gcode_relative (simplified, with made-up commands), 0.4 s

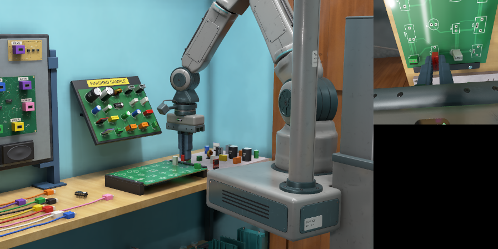R 476 72 55, -1 0 -100, 97 25 -1, 10. Base. Camera -937 1014 407, 82 -55 -15, -56 -83 0

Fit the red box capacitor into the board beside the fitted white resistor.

G91 G1 X-1.4 Y2.0 Z-3.9 A0.0 B0.0 C0.0 S0.0
